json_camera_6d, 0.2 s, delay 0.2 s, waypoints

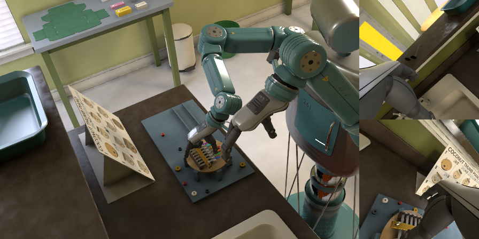R 75 117 1319, 13 72 68, -99 14 3, 59, tips 15 -3 125, 15 99 125, 7 43 74. L 150 54 812, 13 72 68, 89 -39 25, 96, tips 15 12 123, 21 -106 124, 4 -106 125. Base. Camera 1137, -13 -72 -68
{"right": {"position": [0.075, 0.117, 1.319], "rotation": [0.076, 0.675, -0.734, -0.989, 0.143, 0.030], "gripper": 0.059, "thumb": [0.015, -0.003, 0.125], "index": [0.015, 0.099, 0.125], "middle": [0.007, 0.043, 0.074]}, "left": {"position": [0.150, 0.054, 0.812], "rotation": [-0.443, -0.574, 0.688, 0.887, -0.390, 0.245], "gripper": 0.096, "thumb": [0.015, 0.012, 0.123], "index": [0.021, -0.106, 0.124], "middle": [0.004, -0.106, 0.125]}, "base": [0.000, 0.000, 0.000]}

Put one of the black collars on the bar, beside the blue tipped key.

{"right": {"position": [0.087, 0.188, 1.307], "rotation": [-0.344, 0.674, -0.653, -0.930, -0.150, 0.334], "gripper": 0.032, "thumb": [0.016, 0.017, 0.107], "index": [0.016, 0.081, 0.111], "middle": [0.007, 0.043, 0.073]}, "left": {"position": [0.150, 0.054, 0.812], "rotation": [-0.443, -0.574, 0.688, 0.887, -0.389, 0.247], "gripper": 0.096, "thumb": [0.015, 0.012, 0.123], "index": [0.021, -0.106, 0.124], "middle": [0.004, -0.106, 0.125]}, "base": [0.000, 0.000, 0.000]}
